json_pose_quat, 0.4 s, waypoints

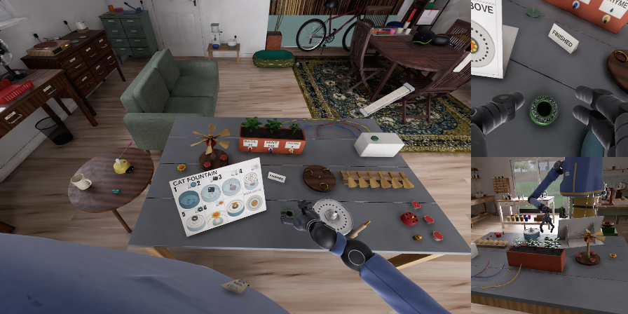R 608 11 872, 54 47 -70, 75 -64 16, 70, tips 0 -47 177, 15 45 178, -15 46 178. Base. Camera 122 34 1714, 56 35 -75, 52 -86 0
{"arm": {"position": [0.608, 0.011, 0.872], "rotation": [0.093, -0.823, -0.416, -0.377], "gripper": 0.070, "thumb": [0.000, -0.047, 0.177], "index": [0.015, 0.045, 0.178], "middle": [-0.015, 0.046, 0.178]}, "base": [0.000, 0.000, 0.000]}

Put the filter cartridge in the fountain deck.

{"arm": {"position": [0.612, 0.014, 0.838], "gripper": 0.068, "thumb": [0.000, -0.044, 0.176], "index": [0.015, 0.043, 0.178], "middle": [-0.015, 0.043, 0.178]}}
